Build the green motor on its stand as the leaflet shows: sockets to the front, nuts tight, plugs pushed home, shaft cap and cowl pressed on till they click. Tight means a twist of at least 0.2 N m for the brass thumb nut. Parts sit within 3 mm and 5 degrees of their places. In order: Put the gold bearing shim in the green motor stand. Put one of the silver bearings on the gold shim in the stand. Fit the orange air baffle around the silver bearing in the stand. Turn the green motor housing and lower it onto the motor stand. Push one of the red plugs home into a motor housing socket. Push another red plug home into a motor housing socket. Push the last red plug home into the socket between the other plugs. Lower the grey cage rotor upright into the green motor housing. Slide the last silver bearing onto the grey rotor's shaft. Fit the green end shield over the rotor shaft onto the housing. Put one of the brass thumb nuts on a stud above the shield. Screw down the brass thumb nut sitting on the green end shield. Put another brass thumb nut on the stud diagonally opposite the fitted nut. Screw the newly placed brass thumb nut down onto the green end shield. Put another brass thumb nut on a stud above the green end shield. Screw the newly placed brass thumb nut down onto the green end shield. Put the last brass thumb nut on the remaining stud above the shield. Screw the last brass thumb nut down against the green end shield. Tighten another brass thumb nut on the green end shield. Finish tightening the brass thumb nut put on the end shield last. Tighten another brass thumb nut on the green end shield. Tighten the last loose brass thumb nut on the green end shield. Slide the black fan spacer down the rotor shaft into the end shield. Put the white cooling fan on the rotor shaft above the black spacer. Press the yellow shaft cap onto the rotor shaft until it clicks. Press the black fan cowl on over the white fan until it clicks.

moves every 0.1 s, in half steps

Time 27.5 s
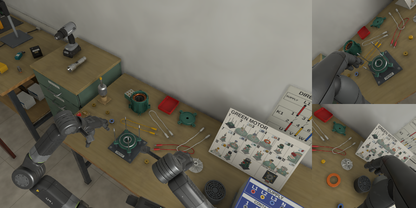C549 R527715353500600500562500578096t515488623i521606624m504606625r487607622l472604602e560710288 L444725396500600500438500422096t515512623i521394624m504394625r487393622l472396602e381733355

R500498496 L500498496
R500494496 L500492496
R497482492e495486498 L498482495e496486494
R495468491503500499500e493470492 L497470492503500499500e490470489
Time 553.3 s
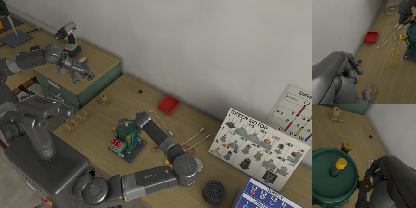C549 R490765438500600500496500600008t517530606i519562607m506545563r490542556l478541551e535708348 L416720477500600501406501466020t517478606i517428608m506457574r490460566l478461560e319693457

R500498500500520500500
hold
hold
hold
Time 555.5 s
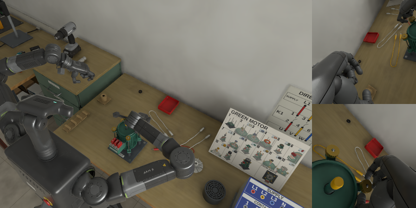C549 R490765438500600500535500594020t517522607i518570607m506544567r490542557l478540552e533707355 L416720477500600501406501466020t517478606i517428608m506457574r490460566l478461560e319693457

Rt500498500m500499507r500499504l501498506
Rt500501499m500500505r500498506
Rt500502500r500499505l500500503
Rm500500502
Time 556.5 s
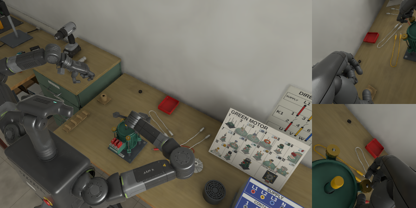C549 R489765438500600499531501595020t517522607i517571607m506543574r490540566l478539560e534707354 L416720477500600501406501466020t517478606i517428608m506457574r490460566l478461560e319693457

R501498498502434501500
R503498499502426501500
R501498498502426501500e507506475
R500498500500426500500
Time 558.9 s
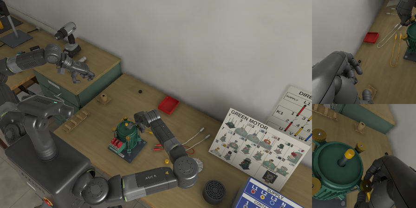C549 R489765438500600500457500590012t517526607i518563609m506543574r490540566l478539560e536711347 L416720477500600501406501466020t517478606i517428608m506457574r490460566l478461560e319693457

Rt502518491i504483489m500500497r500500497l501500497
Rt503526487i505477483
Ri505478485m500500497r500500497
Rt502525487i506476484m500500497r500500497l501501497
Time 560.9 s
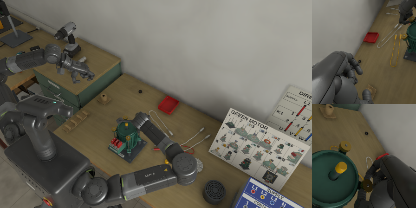C549 R489765438500600500503500600007t519531606i518562607m506545563r490543556l478542550e535708349 L415720477500600501406501466020t517478606i517428608m506457574r490460566l478461560e319693457

R503498497500512500500
R503498497500524500500e494488513
R503498497500530500500
R503498497498530499500
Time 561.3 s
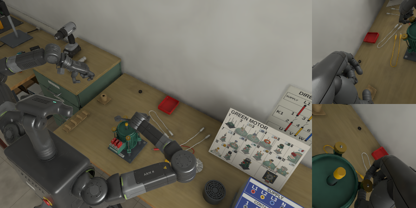C549 R489765438500600501519499598007t519531606i518562607m506545563r490543556l478542550e534706351 L415720477500600501406501466020t517478606i517428608m506457574r490460566l478461560e319693457

R503498497498530499500
R503498497500530500500
R503498497500520500500
hold
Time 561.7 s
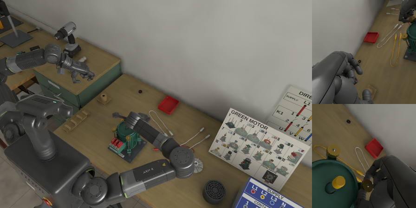C549 R489765438500600500535500594007t519531606i518562607m506545563r490543556l478542550e533706355 L415720477500600501406501466020t517478606i517428608m506457574r490460566l478461560e319693457

hold
R501498498500500500500t500524485
hold
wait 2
Rt501521488i505478487
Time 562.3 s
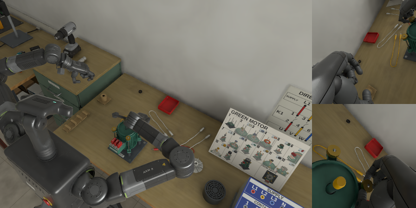C549 R489765438500600500535499594007t517531606i518562607m506545563r490543556l478542550e533706355 L416720477500600501406501466020t517478606i517428608m506457574r490460566l478461560e319693457

R503498497t500509496i502490496
Rt500499500i500499500
Ri500500499
Rt500498499i500501499
Rt500498499i500501499
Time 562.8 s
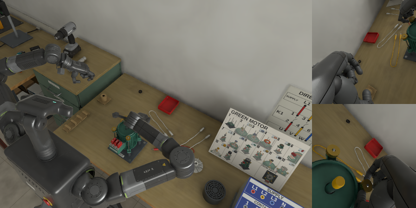C549 R489765438501600500535499594011t518528607i518565608m506545563r490543556l478542550e533706355 L416720477500600501406501466020t517478606i517428608m506457574r490460566l478461560e319693457

Rt499496499i499504499m500500501
Rt499492500i499508499m500499505r500499502l500499503
Rt498492500i499507500m500499506r500498506l501497504
Rt499497500i499503500m500500506r500498504l501498506
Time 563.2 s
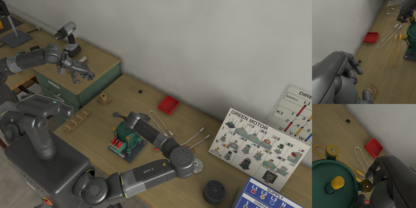C549 R490765438500600500535500594023t516520606i517572607m506544568r490541559l478539554e533706355 L416720477500600501406501466020t517478606i517428608m506457574r490460566l478461560e319693457

Rt500501500m500500506r500498506l500499503
Ri500499500m500499505r500499505l500500502
Rm500499504l500500502
hold
Rr500500501l501500502
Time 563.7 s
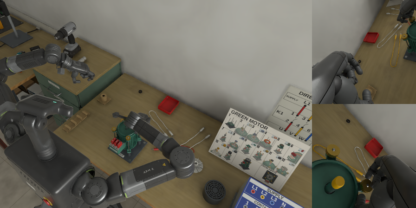C549 R489765438500600500535500594020t517522606i517571607m506543574r490540565l478539558e533706355 L416720477500600501406501466020t517478606i517428608m506457574r490460566l478461560e319693457

Rr500500501
Rl500500502
Rl500500501
R498498499
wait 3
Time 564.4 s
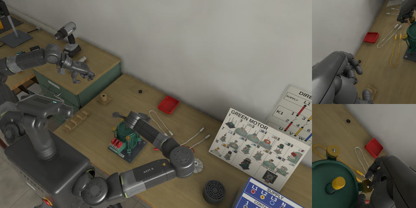C549 R489765438500600500535500594020t516522606i517571607m506543574r490540566l479539559e533706355 L416720477500600501406501466020t517478606i517428608m506457574r490460566l478461560e319693457

R501498498500470500500
R502498496500440500500
R503496497500426500500
R503496497499426502500
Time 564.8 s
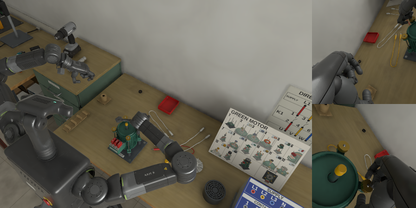C549 R489765438501600499502501600020t517522606i517571607m506543574r490540566l479539559e535707350 L416720477500600501406501466020t517478606i517428608m506457574r490460566l478461560e319693457

R503496499501426503500e505502480
R500498500502430501500
R500496500502454501500
hold
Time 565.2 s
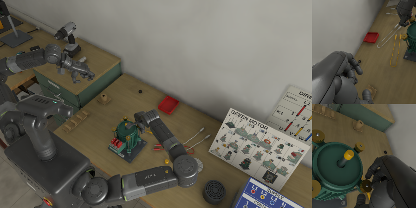C549 R489765438500600500458500591020t517522606i517571607m506543574r490540566l479539559e536709348 L416720477500600501406501466020t517478606i517428608m506457574r490460566l478461560e318693457

R501498498
hold
Rt500503500i500497500
Rt501505500i501495500
hold
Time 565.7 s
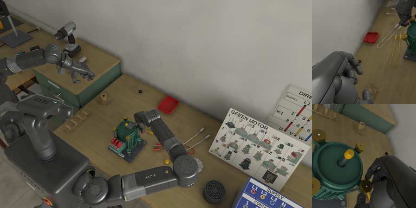C549 R489765438500600500457500590016t517524606i517569608m506543574r490540566l479539559e536709348 L416720477500600501406501466020t517478606i517428608m506457574r490460566l478461560e319693457

Ri500495500
Rt500502500i500495500
Rt500501500
Rt499498500i500499500
Rt501508496i502491495m500500499r500500499l500500499
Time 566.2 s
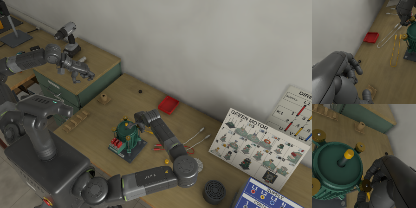C549 R489765438500600500457500590012t517527607i518564608m506543574r490540566l479539559e536709348 L416720477500600501406501466020t517478606i517428608m506457574r490460566l478461560e319693457

Rt502519491i504482489m500500497r500500497l501500497
Rt503526487i505477484
Ri505478486m500500497r500500497l501501497
Rt503525487i505477486m500500497r500500497l501501498
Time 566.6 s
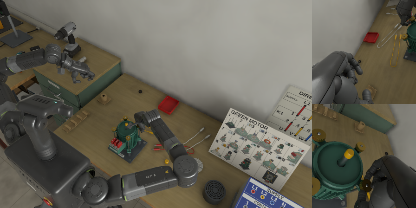C549 R490765438500600500457500590008t518530605i518562606m507543571r490540563l479539556e536709348 L416720477500600501406501466020t517478606i517428608m506457574r490460566l478461560e319693457

Rm500500497l500500498
Ri505476485m500500497r500500497l500500498
Rm500500497l500500498
R499498497500502500500m500500497r500501497l500501498
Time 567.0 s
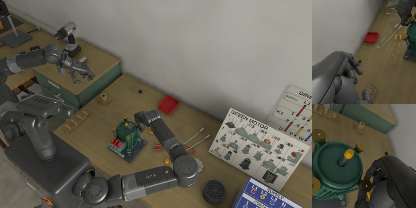C549 R490765438500600500457500590007t518530606i518562607m507543567r490540560l479540554e536709347 L416720477500600501406501466020t517478606i517428608m506457574r490460566l478461560e319693457

R499498497500512500500
R499498497500524500500t502524485m500501497r500501498l500501498
R499498497501532498500
R499498497501534498500
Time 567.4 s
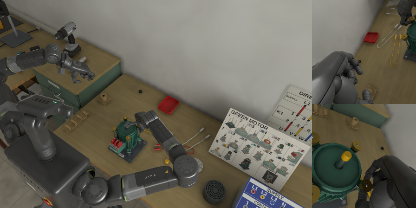C549 R490765438500600500470500596007t517531606i518562607m507544564r490541557l478541551e536708347 L416720477500600501406501466020t517478606i517428608m506457574r490460566l478461560e319693457

R501498498500534500500m500501499r499501499l500501499
R500498500500532500500
R500498500500532500500
R500498500500530500500t504524485r500502499e498492510
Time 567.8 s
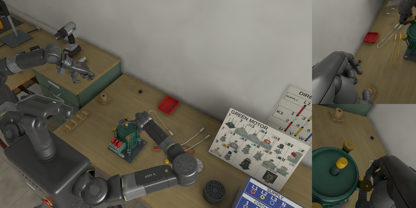C549 R490765438500600500494500600008t517531606i518562607m507545563r490542556l478542551e535707348 L416720477500600501406501466020t517478606i517428608m506457574r490460566l478461560e319693457

R500498500500520500500
hold
hold
hold
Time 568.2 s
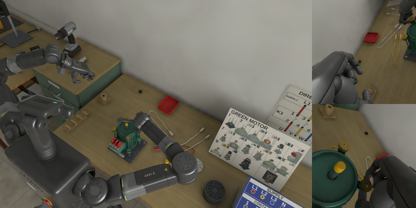C549 R490765438500600500503500600008t517531606i518562607m507545563r490543556l478542550e535706349 L416720477500600501406501466020t517478606i517428608m506457574r490460566l478461560e319693457

R500498500500512500500
R499498497500524500500
R499498497500530500500
R498500499498530499500
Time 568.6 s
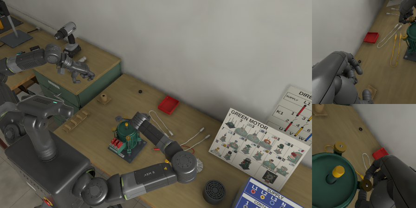C549 R490765438500600500517500599008t518531606i518563608m507545563r490543556l478542550e534706351 L416720477500600501406501466020t517478606i517428608m506457574r490460566l478461560e319693457

R500498500498530499500
R500498500500528500500
R500498500500518500500e493492516
hold
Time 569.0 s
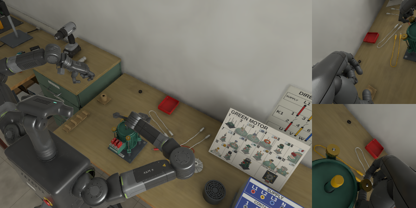C549 R490765438500600500534500594008t518531606i518562608m507545563r490543556l478542550e533705355 L416720477500600501406501466020t517478606i517428608m506457574r490460566l478461560e319693457

hold
hold
Rt502519489i503480488
Rt501507497i501492497
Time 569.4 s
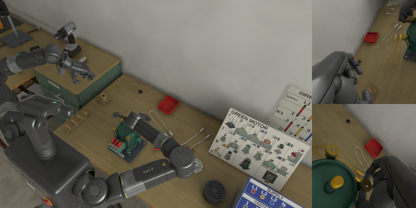C549 R490765438500600500535500594008t518531606i519563608m507545563r490543556l478542550e533705355 L416720477500600501406501466020t517478606i517428608m506457574r490460566l478461560e319693457

Rt500499500i499500500
Rt500499500i499501500
R500500500t500498499i500501499
Rt500498499i500501499
Rt499495499i499505499m500499502r500499501l500499501
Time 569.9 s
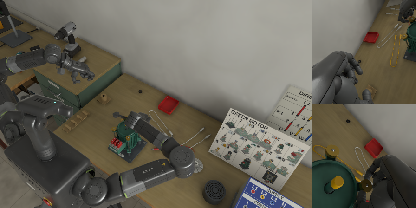C549 R490765438500600500535500594012t517528607i518565608m507545563r490543556l478542550e533705355 L416720477500600501406501466020t517478606i517428608m506457574r490460566l478461560e319693457

Rt500492501i499508500m500499505r500499502l501497503
Rt499493500i499506500m500500506r500498506l500499504
Rt500498500m500500506r500499504l501498504
Rm500500506r500498506l501499505
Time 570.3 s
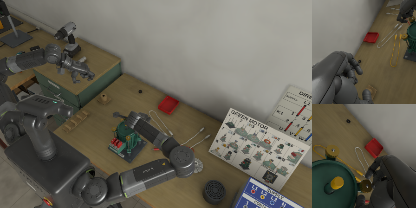C549 R490765438500600500535500594023t517520607i517572608m507544569r490541560l478540554e533705355 L416720477500600501406501466020t517478606i517428608m506457574r490460566l478461560e319693457

Rt500502500m500499505r500499505
hold
Rr500500502l500500502
hold
R499498497500496500500
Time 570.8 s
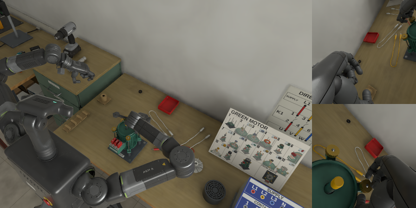C549 R490765438500600500535500594020t517522607i517572607m507543574r490540566l479539559e533705355 L416720477500600501406501466020t517478606i517428608m506457574r490460566l478461560e319693457

R499498497500470500500
R501498498500444500500
R503498497500430500500
R501498498502426501500e506500472
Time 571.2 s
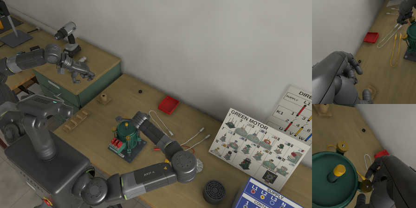C549 R489765438501600499502501600020t517522607i517572607m507543574r490540566l479539559e535706350 L416720477500600501406501466020t517478606i517428608m506457574r490460566l478461560e319693457

R500498500502426501500
R500496500502430501500
R500498500502454501500
hold
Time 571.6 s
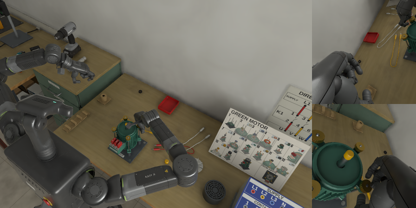C549 R489765438500600500458500591020t517522607i517572607m507543574r490540566l479539559e535707348 L416720477500600501406501466020t517478606i517428608m506457574r490460566l478461560e318693457

hold
hold
hold
Rt500502500i500497500
Rt501505500i501495500
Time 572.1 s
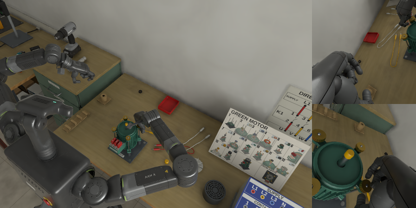C549 R489765438500600500457500590019t517523607i517570607m507543574r490540566l479539559e535708347 L416720477500600501406501466020t517478606i517428608m506457574r490460566l478461560e318693457

hold
Ri500495500
Ri500495501
Rt499496499i500495500
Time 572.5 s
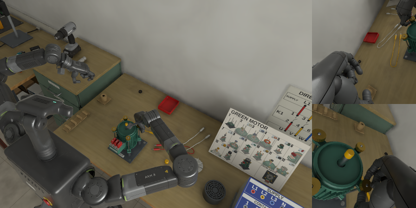C549 R489765438500600500457500590012t517527607i517565608m507543574r490540566l479539559e536708347 L416720477500600501406501466020t517478606i517428608m506457574r490460566l478461560e318693457

Rt499496500i500495500
Rt501509497i502491495m500500499r500500499l500501499
Rt502520493i503484490m500500497r500500497l501501498
Rt503527487i505478484l501500497
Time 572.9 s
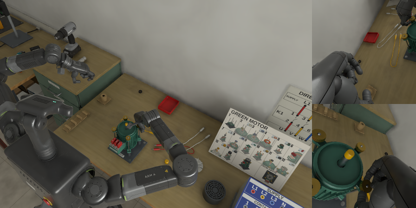C549 R489765438500600500457500590009t518528606i518561607m507544572r490540564l479539558e535708348 L416720477500600501406501466020t517478606i517428608m506457574r490460566l478461560e318693457

Rt502521490i504481488m500500497r500500497l501500497
Rt503523489i505478487m500500497r500500497
Rt502524487i505477485m500500497r500500497l500500498
Rm500500497r500500497l500500498
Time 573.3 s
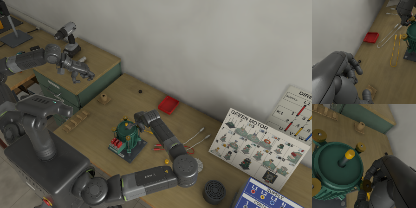C549 R489765438500600500457500590007t518530606i518561607m507544568r490540560l479539555e535708347 L416720477500600501406501466020t517478606i517428608m506457574r490460566l478461560e318693457

Rm500500497l500501498
R503498499500504500500t502524486m500500497r500501497l500501498
R503498499500520500500
R503498499500536500500m500501498l500501498
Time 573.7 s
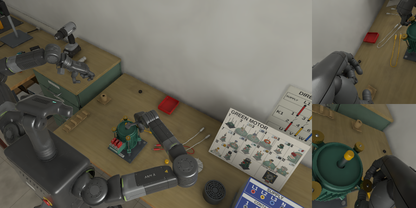C549 R489765438500600500465500594007t518530606i518562607m507544565r490541558l479540552e535707347 L416720477500600501406501466020t517478606i517428608m506457574r490460566l478461560e318693457

R503498499500546500500m500501498r499501499
R503498499500548500500
R503498499500550500500
R503498499500550500500i505476484r500501499l500501499
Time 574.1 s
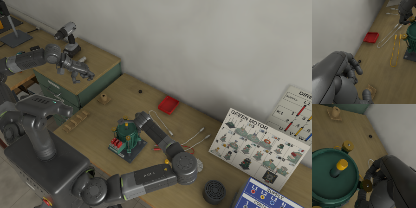C549 R489765438500600500499500600007t518531606i518562607m507545563r490542557l478541551e535705349 L415720477500600501406501466020t517478606i517428608m506457574r490460566l478461560e318693457

R503498497500548500500e493486521
R503498497500548500500
R502498496500548500500
R502498496500546500500
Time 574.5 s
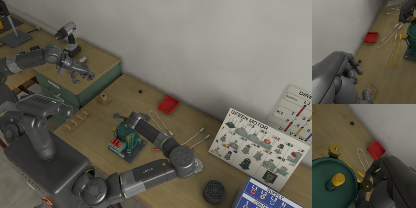C549 R489765438500600500533500594007t518531606i518562607m507545563r490542556l478542551e533703354 L415720477500600501406501466020t517478606i517428608m506457574r490460566l478461560e318693457

R503498497500530500500
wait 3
R502498496
hold
hold
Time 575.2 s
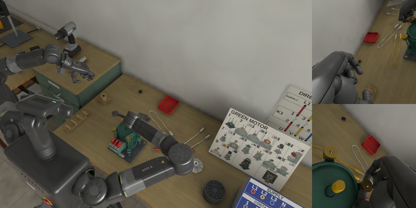C549 R489765438501600500542500591007t518531606i518562607m507545563r490542556l478542550e532703357 L416720477500600501406501466020t517478606i517428608m506457574r490460566l478461560e319693457

hold
Rt501515492i503484492
Rt500503499i500496499
Rt500499500i501500500
Rt500498499i501500499
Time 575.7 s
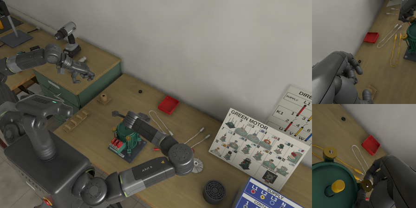C549 R489764438501600500542500591009t518530607i518564609m507545563r490542556l478542550e532703357 L416720477500600501406501466020t517478606i517428608m506457574r490460566l478461560e319693457

R501500498t499498500i500500499
Rt499498500i499501499
Rt498493499i499507499m500499503r500499502l500499502
Rt498493499i499508499m500500506r500499504l500499503
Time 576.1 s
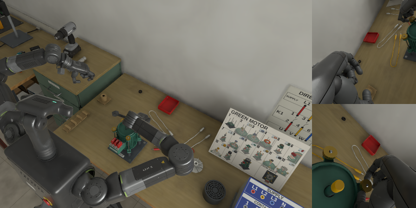C549 R490765438501600500541500591014t517526607i518566607m507544564r490542556l478542551e532703357 L416720477500600501406501466020t517478606i517428608m506457574r490460566l478461560e319693457

Ri499506500m500500506l501498506
Rt500500501i500501500m500500506r500499506l501499503
Rm500499505
Rt500502500r500499505l501499503
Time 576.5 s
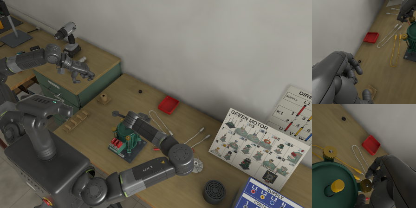C549 R490765438500600500541500591021t516522607i517572607m507544572r490540563l479540556e532703357 L416720477500600501406501466020t517478606i517428608m506457574r490460566l478461560e319693457

Rm500500502r500500502l500499504
Rr500500502l500499503
Rl500500502
R501498498500488500500m500500501
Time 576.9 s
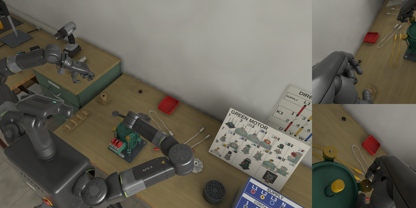C549 R489765438500600500541500591019t516523606i517571607m507544574r490540566l478539559e532703357 L416720477500600501406501466020t517478606i517428608m506457574r490460566l478461560e318693457

R501498498500458500500
R501498498500432500500
R501498498500422500500
R503498499501420503500e508502468
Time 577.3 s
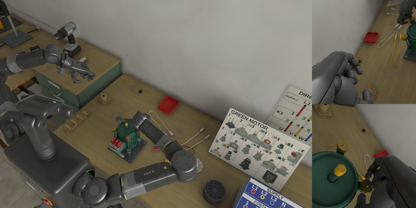C549 R489765438501600499502501600019t516523606i517571607m507543574r490540566l479539560e535705350 L416720477500600501406501466020t517478606i517428608m506457574r490460566l478461560e318693457

R503498499501422503500
R502496501502432501500
R498498499502460501500
hold
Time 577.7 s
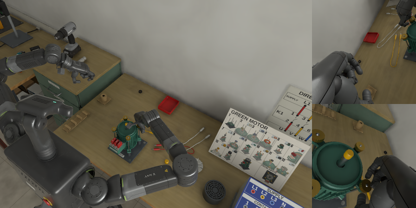C549 R489765438500600500458500591019t516523606i517571607m507543574r490540566l479539560e535707348 L416720477500600501406501466020t517478606i517428608m506457574r490460566l478461560e318693457

R499498497500498500500
hold
hold
Rt501504500i500497500
Rt501505500i500496500
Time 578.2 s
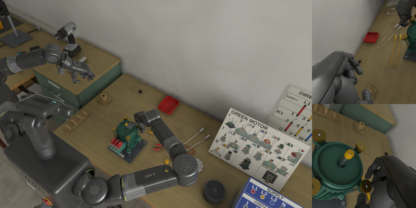C549 R489765438500600500457500590018t516524606i517571607m507543574r490540566l479539560e535707348 L416720477500600501406501466020t517478606i517428608m506457574r490460566l478461560e318693457

Ri500496500
Ri500496500
Rt500497500i501496501
Ri501496501
